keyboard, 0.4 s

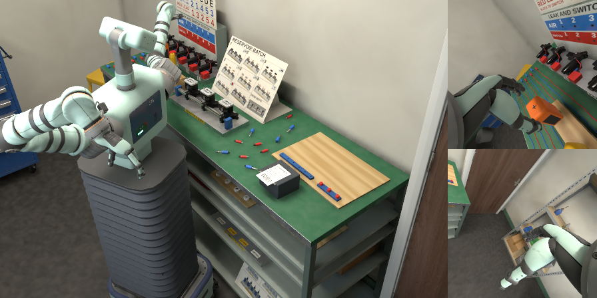R -288 779 957, 0 100 0, 88 0 -47, 81, tips 13 -10 103, 18 89 104, 3 90 105. L -360 1024 2322, 0 100 0, 59 0 -81, 66, tips 13 0 104, 20 -79 106, 5 -79 106. Base. Camera 1284, -3 60 80, 100 4 0

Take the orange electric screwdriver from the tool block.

L> f5
